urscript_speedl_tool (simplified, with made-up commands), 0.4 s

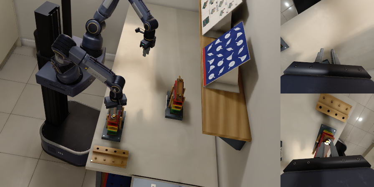R 26 1322 1091, 0 100 0, -94 0 -34, 19. L 203 1293 1591, 0 100 0, 60 0 80, 24. Base. Camera 1535, 9 72 68, 99 -13 0

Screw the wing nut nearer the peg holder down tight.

right: speedl(in_tool([0.000, -0.001, 0.030, -0.01, -0.01, -0.74]), a=5)
right: rq_move(212)
left: speedl(in_tool([0.000, 0.000, 0.000, 0.00, 0.00, 0.00]), a=5)
left: rq_move(200)
set_base([0.000, 0.000, 0.000])
